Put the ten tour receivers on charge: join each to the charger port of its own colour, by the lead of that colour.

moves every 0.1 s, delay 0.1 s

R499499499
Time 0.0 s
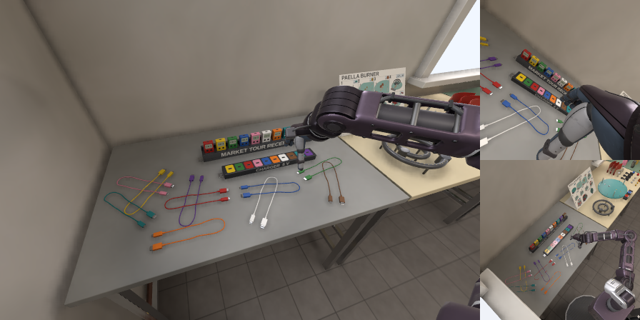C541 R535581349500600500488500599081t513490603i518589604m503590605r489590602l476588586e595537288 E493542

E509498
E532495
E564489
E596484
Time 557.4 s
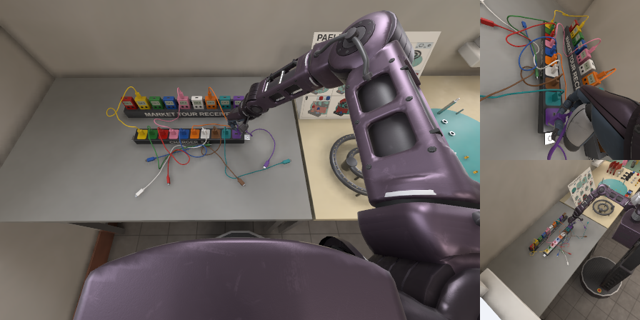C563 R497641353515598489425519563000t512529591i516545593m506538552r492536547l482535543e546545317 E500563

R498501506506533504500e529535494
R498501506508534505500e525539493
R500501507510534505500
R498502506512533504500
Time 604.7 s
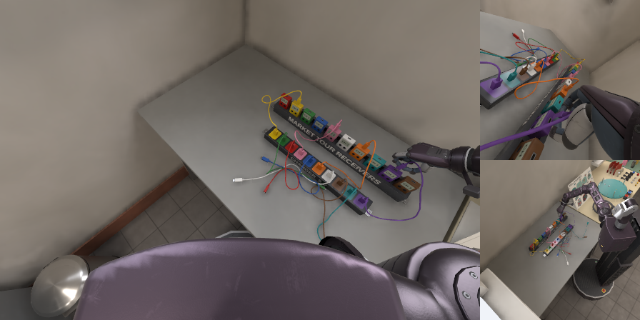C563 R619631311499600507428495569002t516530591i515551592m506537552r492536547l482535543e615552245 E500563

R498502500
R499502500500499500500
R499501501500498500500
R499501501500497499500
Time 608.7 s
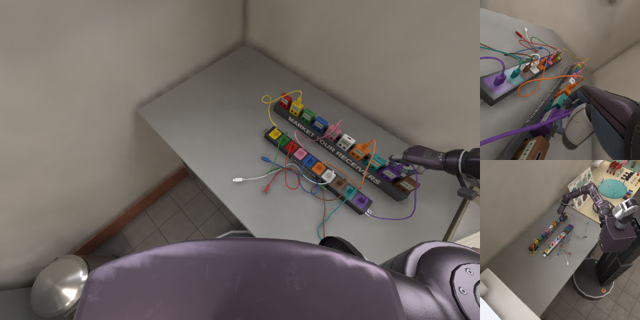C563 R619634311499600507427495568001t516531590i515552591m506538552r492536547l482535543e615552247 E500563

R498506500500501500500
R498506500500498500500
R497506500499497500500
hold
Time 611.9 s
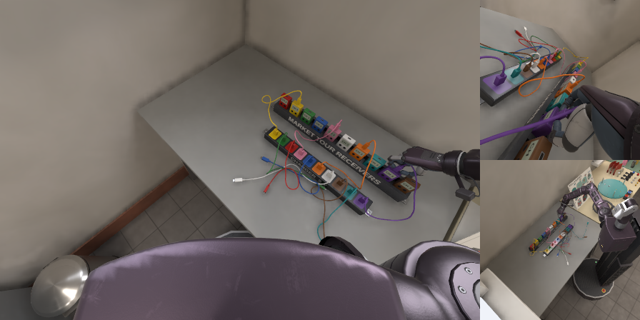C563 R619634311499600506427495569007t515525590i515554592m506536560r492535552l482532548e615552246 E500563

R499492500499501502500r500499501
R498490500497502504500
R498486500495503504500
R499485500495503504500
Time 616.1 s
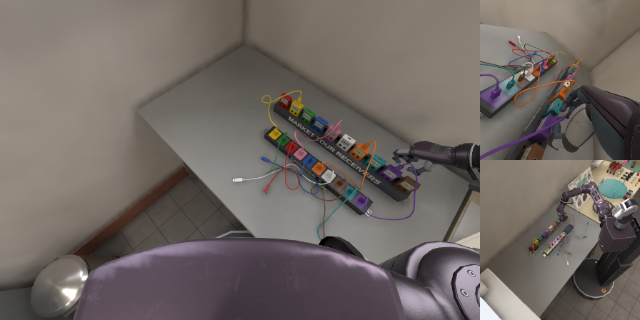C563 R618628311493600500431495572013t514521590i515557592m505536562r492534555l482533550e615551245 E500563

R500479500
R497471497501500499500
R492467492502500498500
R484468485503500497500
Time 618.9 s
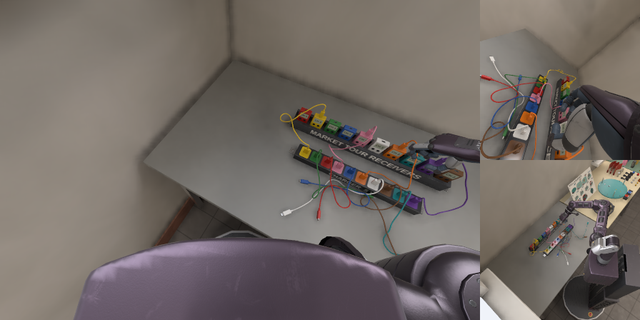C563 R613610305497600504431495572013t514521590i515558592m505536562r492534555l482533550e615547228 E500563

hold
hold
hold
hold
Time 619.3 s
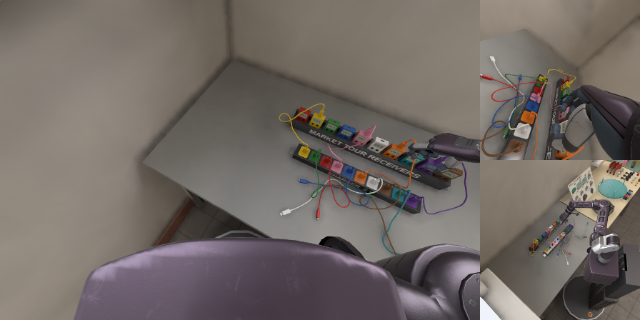C563 R612610305496600504431494572013t514521590i515558592m505536562r492534555l482533550e614547228 E500563

hold
hold
R500508484500509500500
R500517467500519500500
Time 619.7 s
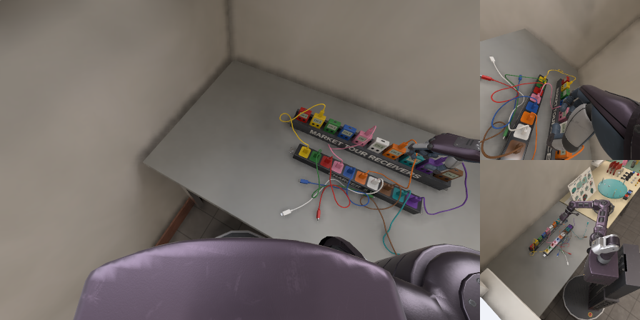C563 R612610305496600504431494572013t514521590i515558592m505536562r492534555l482533550e614547228 E500563

R501523455500531500500
R501524453499539499500
R501523455499543500500
R501521460499543500500
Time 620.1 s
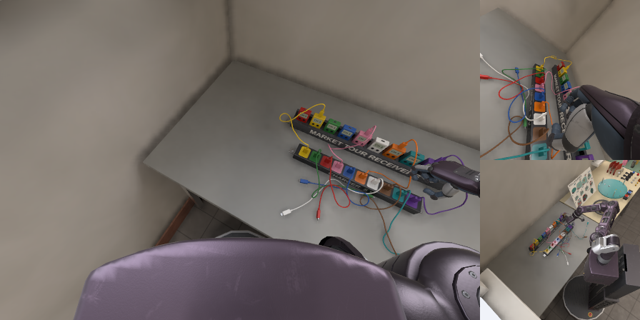C563 R613618290499600505462495592013t514521590i515558592m505536562r492534555l482533550e610542213 E500563

R501517467500538500500
R499514474500533500500
R500514476500531500500
R501516472499534500500
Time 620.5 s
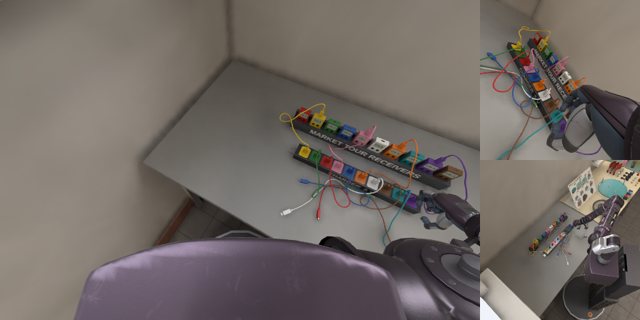C563 R614625276500600504514496599013t514521590i515558592m505536562r492534555l482533550e608526216 E500563

R502519464499540500500
R501522458499543500500
R501524455499544499500
R501528456499538499500
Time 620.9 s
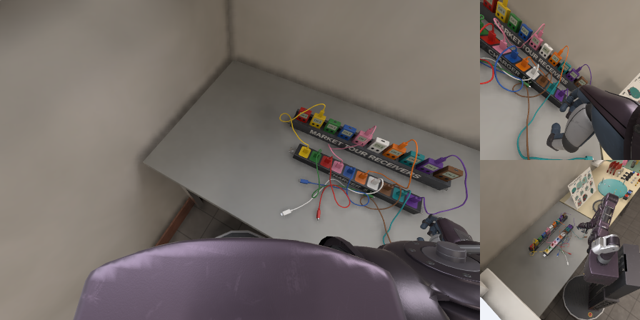C563 R614634260501600503567497574013t514521590i515558592m505536562r492534555l482533550e611529225 E500563

R501532459499531500500
R500530472499518500500
R500525485
R499515496
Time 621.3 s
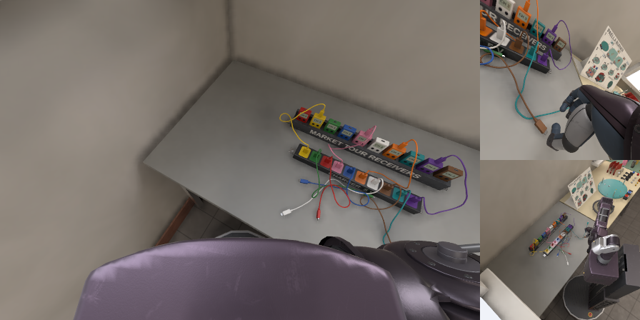C563 R615644246502600502589497546013t514521590i515558592m505536562r492534555l482533550e614538229 E500563

R499506500500500500500
hold
hold
hold
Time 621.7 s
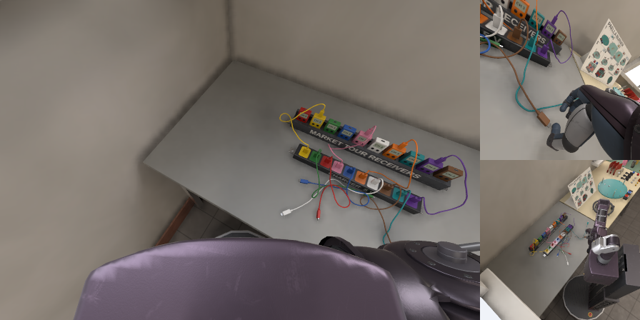C563 R615648245502600501589497545013t514521590i515558592m505536562r492534555l482533550e615542232 E500563

hold
hold
R500500502
hold
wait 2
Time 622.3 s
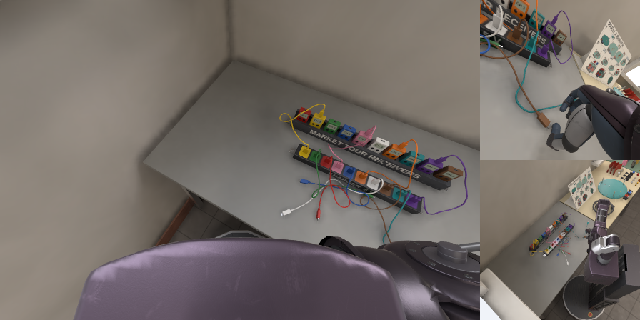C563 R615648245502600501589497545013t514521590i515558592m505536562r492534555l482533550e615542232 E500563

R497508505500503500500
R495515509500506500500
R495517509
R497514505
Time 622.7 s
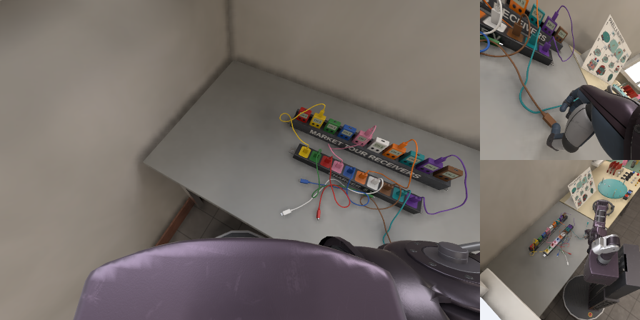C563 R614652247502600501591498541013t514521590i515558592m505536562r492534555l482533550e615546234 E500563

R499512501
R499510500
R499507500
hold
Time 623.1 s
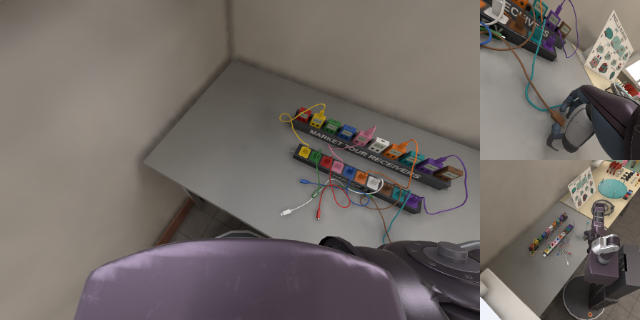C563 R614657248502600501591498540013t514521590i515558592m505536562r492534555l482533550e615551238 E500563

R499501500
R499500501500501500500
hold
hold
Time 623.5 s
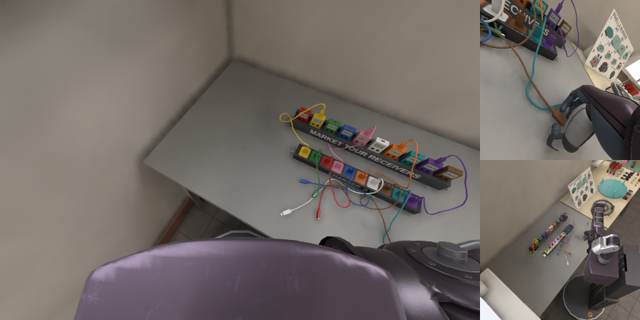C563 R614657248502600501592497540013t514521590i515558592m505536562r492534555l482533550e615553238 E500563

hold
R499501500
hold
R499501500
hold
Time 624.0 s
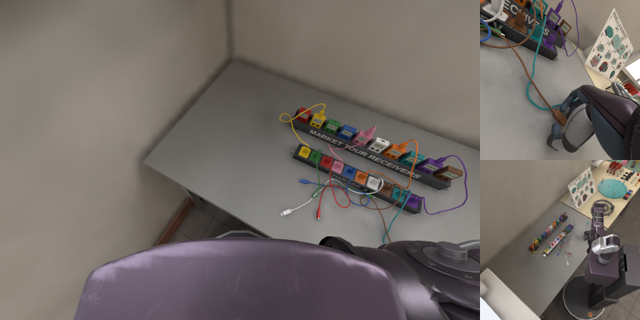C563 R614657248502600501592498539013t515521590i515558591m505536562r492534555l482533550e615553239 E500563

hold
Rt500505500i500495500
hold
Ri500495500
Ri501495500
Rt500501500i501495500
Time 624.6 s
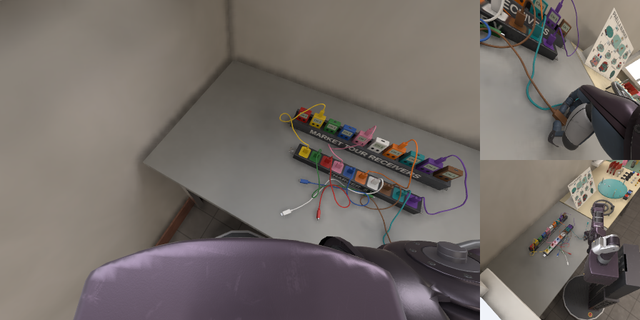C563 R614658248502600501592498539006t515526590i515553591m505536562r492534555l482533550e615553239 E500563

Rt500497500i501495500
Rt500498500i499500500
Rt500502499i500499499l501500499
Rt500506498i500497498m500500497r500500497l501500498
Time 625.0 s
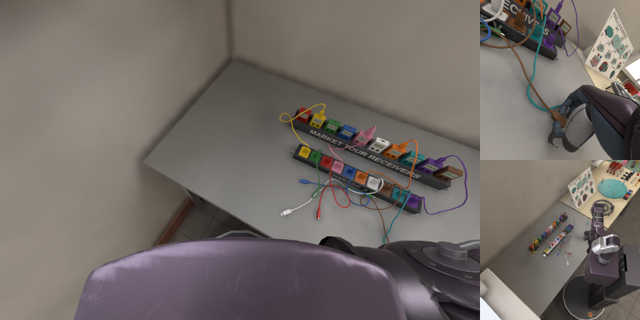C563 R614658248502600501592498539006t514524590i515549591m505536562r492534555l482533550e615553239 E500563

Rt501507498i501494497
R499498501l501500498
R499494501t501506498i501494497m500500497r500500498l500500498
R499488500r500500498
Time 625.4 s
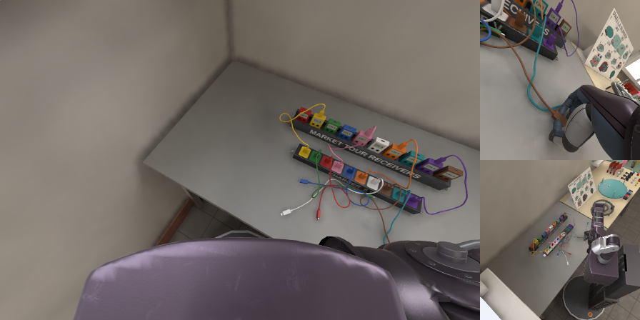C563 R614657248502600501592498539003t515526590i515548591m506536559r492534552l483533548e615553239 E500563

R499483500m500500497r500500498l500500498
R499477500m500500497r500500498
R499472501e498473488
R499476501i501493497m500500498r500500498l500501498
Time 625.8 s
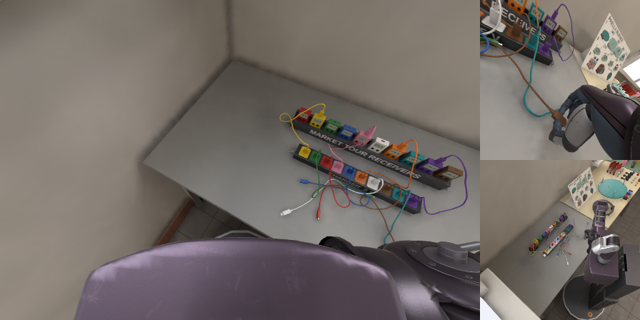C563 R614650248502600501592498539003t515527590i515548591m506537555r492534550l482533546e615547235 E500563

R500486501
R499496501
Rm500501499r500501499l500501499
hold
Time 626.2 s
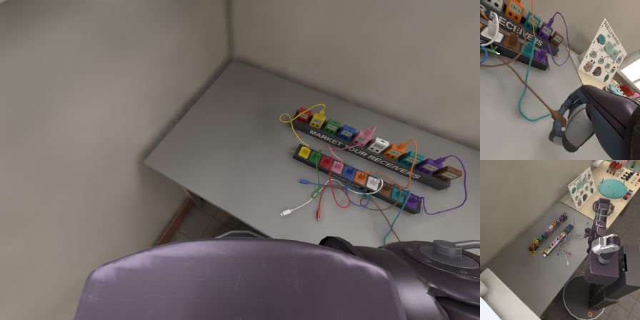C563 R614645248502600501592498539003t515526590i515548591m506537554r492534548l482534544e615541232 E500563

R499500500
hold
R498493504500495499500t500507497r499501499
R495480510500487499500
R492468515500478499500
R490461519500470499500r500501499
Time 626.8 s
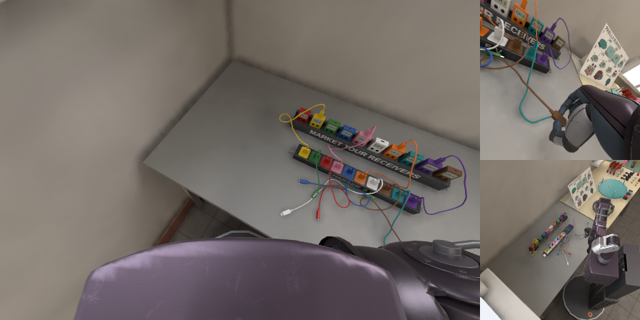C563 R613643249503600502589497546004t514527590i515548591m506538553r491535547l482535543e614538231 E500563

R488460522501465500500t501507497
R488462525501463500500
R487464528501462500500
R486464531501462500500e480467484
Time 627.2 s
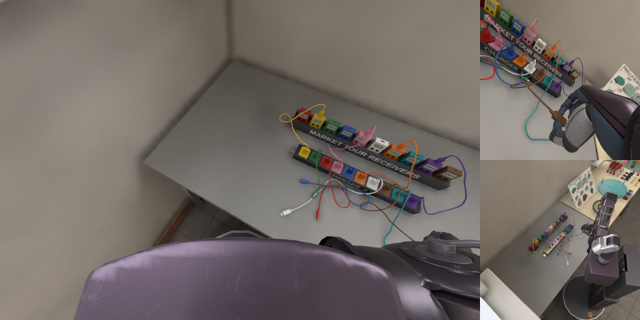C563 R609627257502600503560496580004t514527590i515548591m506538553r492536547l482535543e609521225 E500563

R484463532501468500500
R484463533501478500500
R485468530501487500500
R488477524
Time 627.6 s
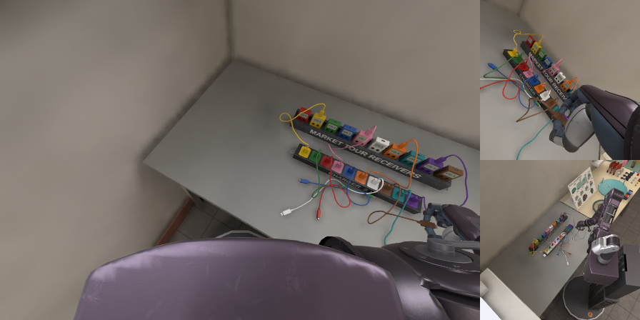C563 R604612270501600505522495597004t514527590i515548591m506538553r492536547l482535543e601508222 E500563

R492486516
R496494508500500500500
hold
hold
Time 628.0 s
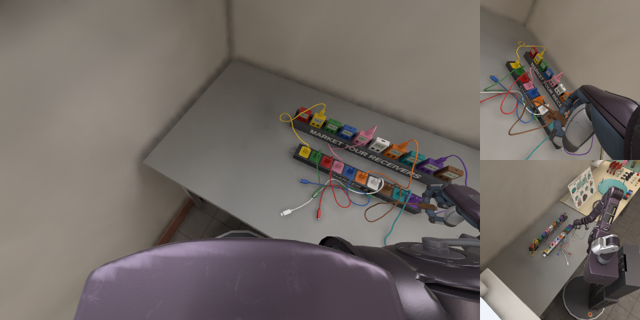C563 R601606276501600505517495598004t514527590i515548591m506538553r492536547l482535543e599502224 E500563

hold
hold
B500497500
B500490500
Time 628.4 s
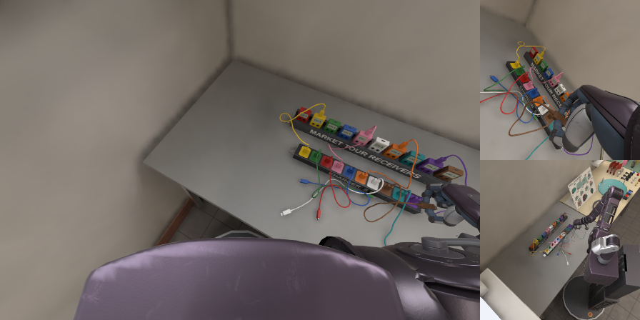C563 R601606276501600505517495598004t514527590i515548591m506538553r492536547l482535543e599502225 E500563

B500480500
B499471499
B499462499
B500455499
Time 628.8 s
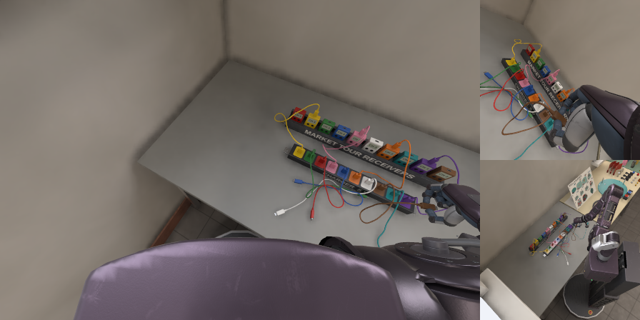C563 R602606276501600505517495598004t514527590i515548591m506538553r492536547l482535543e600503224 E500563

B500451499
B499448499
B499446499
B499447499
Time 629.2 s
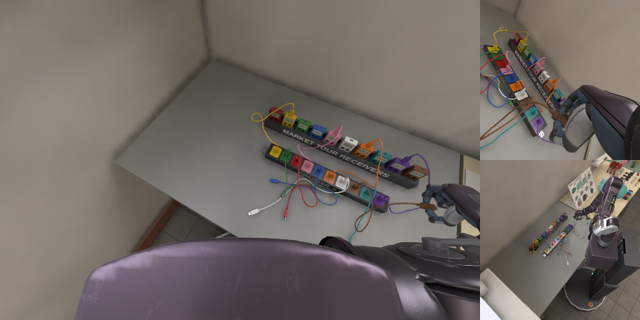C563 R601606276501600505517495598004t514527590i515548591m506538553r492536547l482535543e599503224 E500563

B499449499
B500452500
B500459500
B500466499
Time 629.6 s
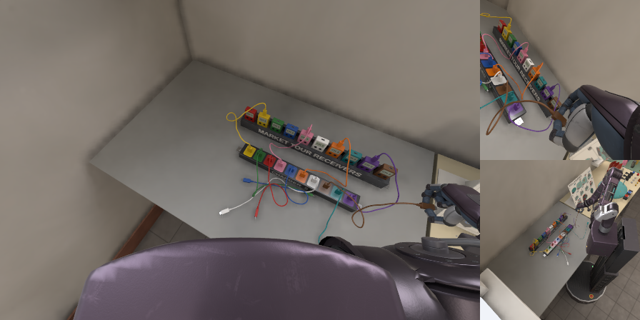C563 R600606276501600505517495598004t514527590i515548591m506538553r492536547l482535543e600502225 E500563

B499475499
B500485500
B500494500
hold
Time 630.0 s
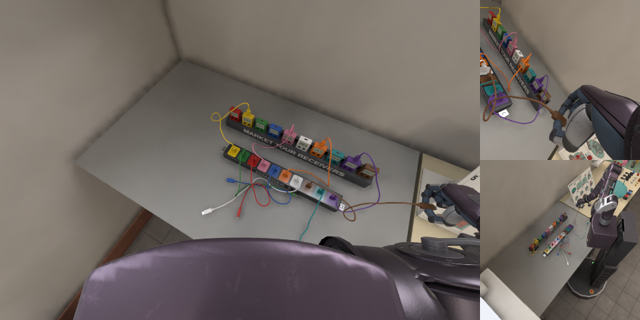C563 R600606276501600505517495598004t514527590i515548591m506538553r492536547l482535543e597502225 E500563

hold
hold
hold
R498493514500492498500
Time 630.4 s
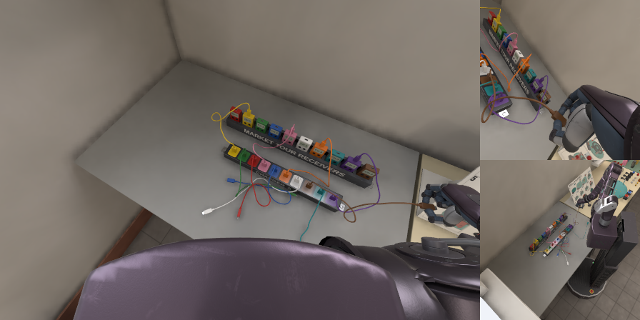C563 R601606276501600505517495598004t514527590i515548591m506538553r492536547l482535543e599503225 E500563

R493486529500482496500
R491484540500472494500
R492487545501466493500
R497495545502464492500e527555479
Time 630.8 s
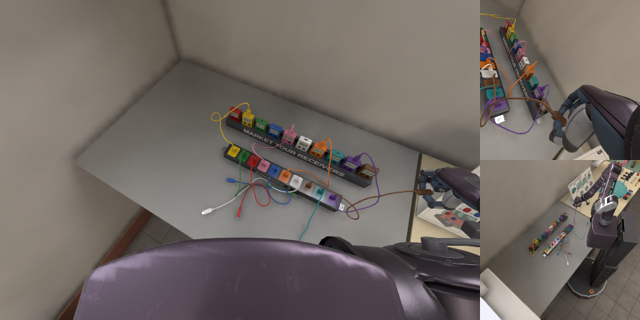C563 R599602285504600506495495600004t514527590i515548591m506538553r492536547l482535543e599503226 E500563

R501504542503463492500e531571488
R502516539503462493500
R502525536504462493500
R503534533505463494500
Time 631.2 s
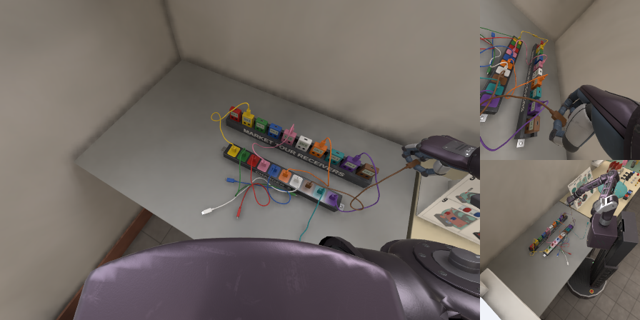C563 R600603302510599512447495585004t514527590i515548591m506538553r492536547l482535543e610527222 E500563

R505540530506465495500
R505545524505474496500
R505546518503486497500
R503539510501494498500
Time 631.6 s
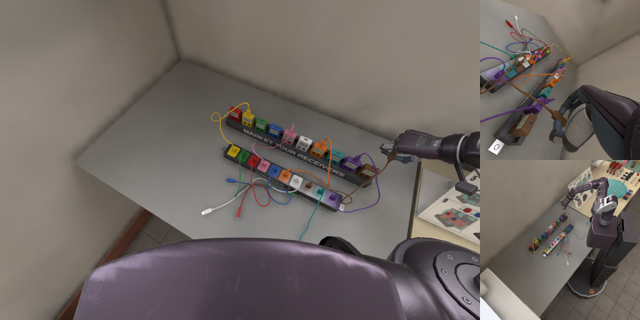C563 R602618314508597523415494552004t514527590i515548591m506538553r492536547l482535543e615545236 E500563

R501527504
R500514501
hold
hold
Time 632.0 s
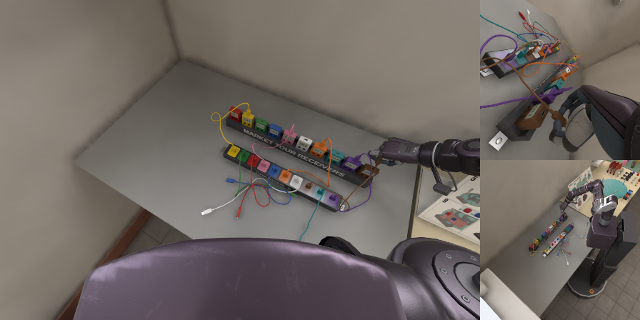C563 R603630317508597525412495547004t514527590i515548591m506538553r492536547l482535543e615550244 E500563

hold
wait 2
R498499499
hold
hold
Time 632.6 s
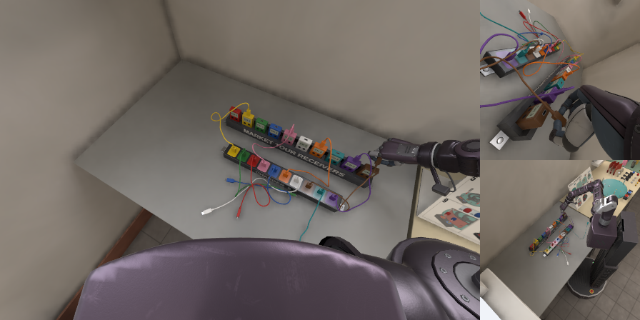C563 R603630317508597525412495547004t514527590i515548591m506538553r492536547l482535543e615550244 E500563

R499499500
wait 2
R498503500t501506498i501494497
R498507499t501505498i501495497
R498508500t501504499
R498506500i501496498
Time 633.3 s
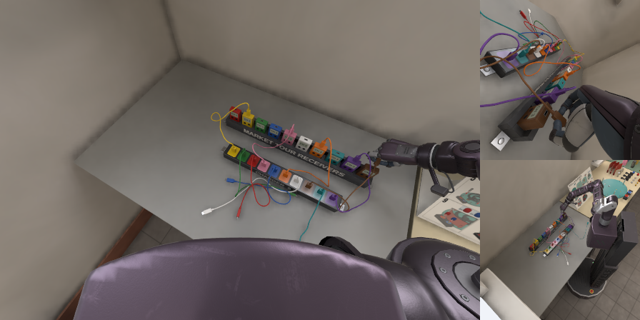C563 R602632317508597525412495547004t514526590i515548591m506538553r492536547l482535543e615551244 E500563

R499505501r500500501
R499505501t501504499m500500501
R499506500t501503499l500500501
R498506498r500500501
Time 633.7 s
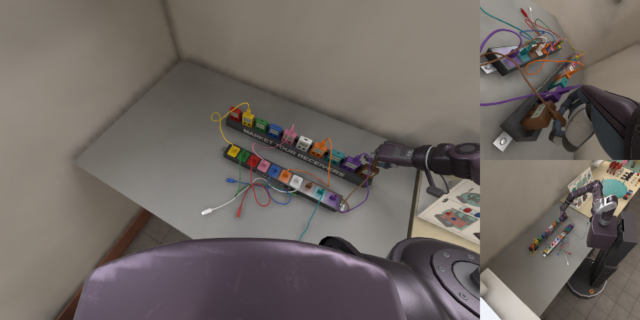C563 R602634317508597525412495547004t515526590i516548591m506538553r492536547l482535543e615552246 E500563

R498505497i500497498m500500501
R497504497
R498502498t500504499
R498502498i501496499r500499501
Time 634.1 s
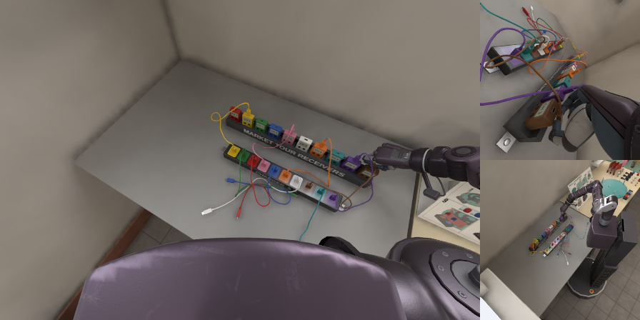C563 R602636316508597525412495547004t515526590i515548591m506537554r492536548l482535544e615552246 E500563

R498501498m500500501
R498501498
R498501498
R497501497
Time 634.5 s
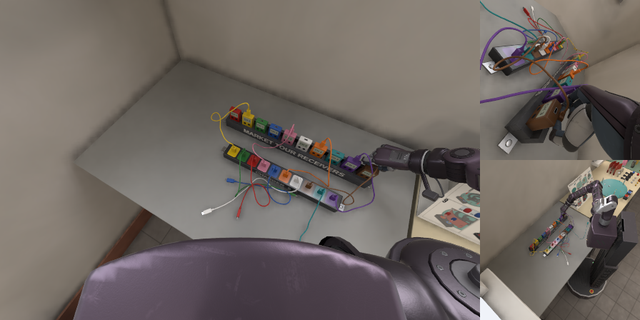C563 R602637316508597525412495547004t514526591i516548592m506537555r492535549l482535544e615552246 E500563

hold
hold
hold
R500491502498500502500t501505498i501495498l501499501
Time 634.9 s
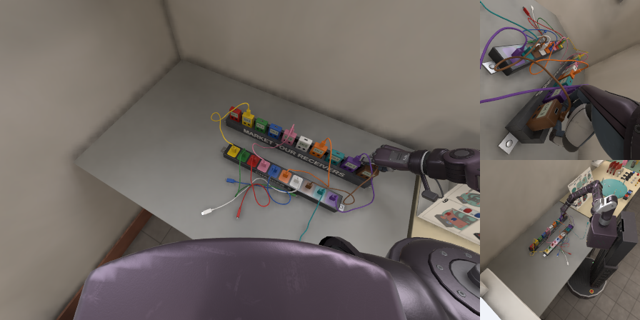C563 R602637315508597525412495548004t514526591i516548592m506537555r492535549l482535544e615552245 E500563

R502482506494500504500t501508496i501492496
R499475502484500509500t501509496i501491495m500500499r500501499l500500499
R495476493474500514500t501508496i501492496m500500498
R490485482468500517500r500501498
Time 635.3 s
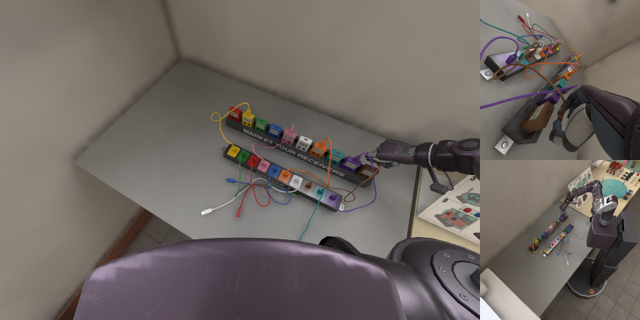C563 R602632316502599516413494548004t514527591i515548592m506537555r492535549l482534545e615552247 E500563

R487496476470500516500t501509496m500500498l500501499
R488507480480500511500t501510496i502491495
R493514488490500506500
R498512498
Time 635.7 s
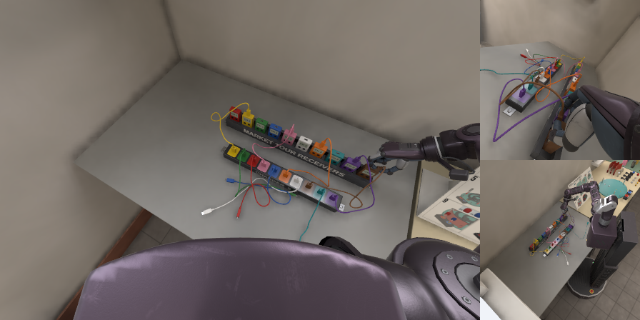C563 R597630307481595477414495550003t514527591i516548592m506538553r492536547l481535543e614556253 E500563

R501506504502500499500
R502500506507499495500
R502497506512500492500
R503496507516500491500
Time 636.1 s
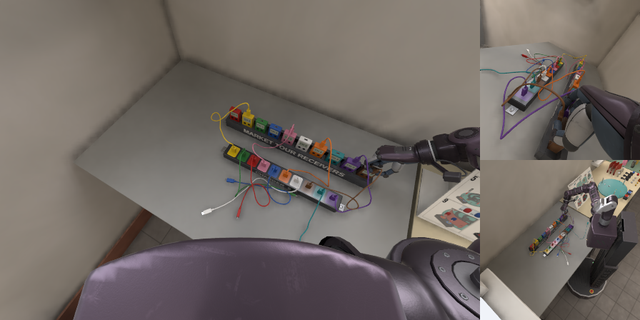C563 R597632308482596479414495550003t514527591i516548592m506538553r492536547l481535543e613556254 E500563

R503497506518500491500
R503498505517500491500
R502499504514500492500
R500499503508500495500
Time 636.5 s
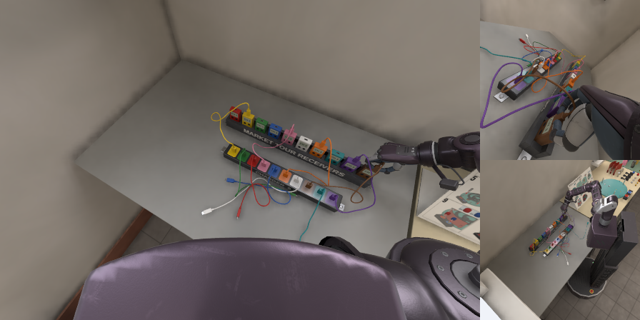C563 R599631311494600501413494549003t515527591i516548592m506538553r492536547l481535543e615552247 E500563

hold
R498499500
R498497498
R498493498498500501500
